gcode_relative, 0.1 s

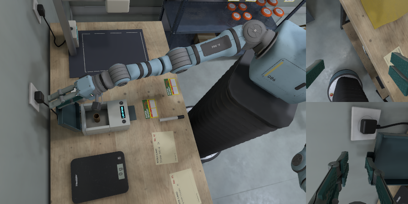R 642 -632 1138, 76 -53 -37, -30 21 -93, 35. L 565 206 1070, 30 -15 -94, 27 -93 24, 120. Camera 755 -302 1800, -43 -10 -90, -54 82 17

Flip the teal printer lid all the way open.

T1 G91 G1 X-2.9 Y3.4 Z0.9 A-0.5 B1.0 C0.5 S35.3
